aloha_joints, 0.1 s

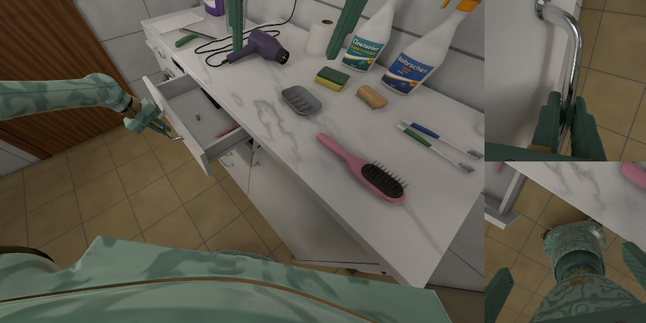R joints 141 13 -92 90 -92 120 -142, 412 -12 1166, 0 0 -100, 0 -100 0, 110. L joints 102 63 -117 86 129 -54 66, 547 359 794, 19 -38 -91, -64 65 -41, 12. Torso joints 247. Camera 172 10 1265, 51 7 -86, 14 -99 0
[1.781, 1.101, -2.045, 1.502, 2.249, -0.936, 1.157, 0.11, 2.464, 0.234, -1.600, 1.576, -1.609, 2.090, -2.480, 1.00, 0.247]

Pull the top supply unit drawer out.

[1.783, 1.118, -2.046, 1.516, 2.244, -0.935, 1.161, 0.00, 2.464, 0.236, -1.599, 1.578, -1.609, 2.090, -2.478, 1.00, 0.247]
